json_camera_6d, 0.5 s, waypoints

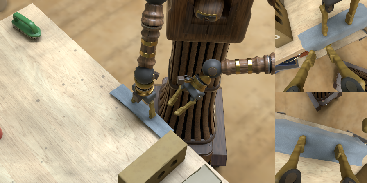R 23 59 1683, -1 58 82, 67 61 -43, 85. L 144 61 1656, -62 69 37, -49 -71 50, 33. Camera 1422, 1 -58 -82
{"right": {"position": [0.023, 0.059, 1.683], "rotation": [0.741, -0.545, 0.392, 0.671, 0.606, -0.427], "gripper": 0.085}, "left": {"position": [0.144, 0.061, 1.656], "rotation": [-0.612, -0.129, -0.780, -0.491, -0.712, 0.502], "gripper": 0.033}}

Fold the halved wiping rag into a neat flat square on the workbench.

{"right": {"position": [-0.005, 0.081, 1.671], "rotation": [0.739, -0.543, 0.399, 0.674, 0.608, -0.420], "gripper": 0.085}, "left": {"position": [0.145, 0.061, 1.655], "rotation": [-0.612, -0.128, -0.780, -0.491, -0.712, 0.502], "gripper": 0.033}}
